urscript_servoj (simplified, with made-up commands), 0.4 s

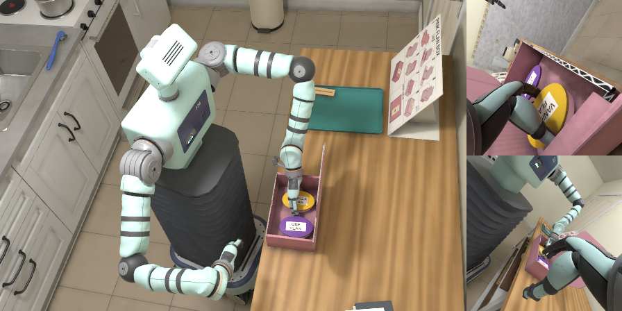R joints 15 57 4 100 153 -121 -28, 361 -323 1052, -2 26 -97, -8 96 26, 69, tips 12 -2 104, 18 80 106, 3 80 105. L joints 92 32 -125 102 9 -23 88, 426 25 879, 23 6 -97, -27 96 0, 81, tips 13 13 102, 18 -91 103, 4 -92 104. Torso joints 342. Base. Camera 802 -784 2454, -36 47 -81, 88 45 -13
right: servoj([0.2705, 0.9945, 0.0617, 1.7449, 2.6674, -2.1031, -0.4943])
right: rq_move(37)
right: set_thumb([0.012, -0.002, 0.104])
right: set_index([0.018, 0.080, 0.106])
right: set_middle([0.003, 0.080, 0.105])
left: servoj([1.6053, 0.5616, -2.1763, 1.7720, 0.1645, -0.4073, 1.5352])
left: rq_move(0)
left: set_thumb([0.013, 0.013, 0.102])
left: set_index([0.018, -0.091, 0.103])
left: set_middle([0.004, -0.092, 0.104])
set_torso([0.342])
set_base([0.000, 0.000, 0.0000])

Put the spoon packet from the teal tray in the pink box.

right: set_thumb([0.013, -0.002, 0.104])
right: set_index([0.018, 0.080, 0.105])
left: servoj([1.6304, 0.5744, -2.1800, 1.7959, 0.1780, -0.4067, 1.5341])
left: set_thumb([0.012, 0.013, 0.102])
left: set_index([0.018, -0.092, 0.103])
left: set_middle([0.004, -0.093, 0.103])
set_base([0.000, 0.000, 0.0003])
